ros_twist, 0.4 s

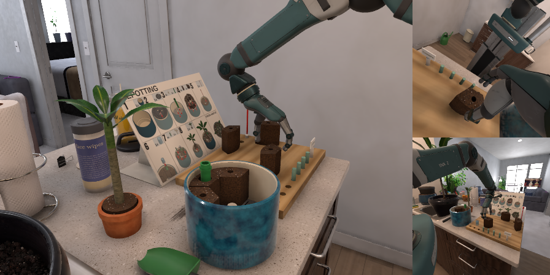R 512 219 1039, 4 -11 -99, -94 -34 0, 76, tips 16 1 124, 24 92 125, 7 93 125. Base. Camera -84 759 1358, 82 -45 -36, -49 -87 -3

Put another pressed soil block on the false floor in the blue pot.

twist: {linear: {x: 0.000, y: -0.001, z: -0.041}, angular: {x: 0.00, y: 0.00, z: 0.00}}
gripper: {position: 0.065}
thumb: {thumb_x: 0.000, thumb_y: 0.015, thumb_z: 0.000}
index: {index_x: 0.000, index_y: -0.013, index_z: 0.000}
middle: {middle_x: 0.000, middle_y: -0.013, middle_z: 0.000}
cmd_vel: {linear: {x: 0.000, y: 0.000}, angular: {z: 0.000}}
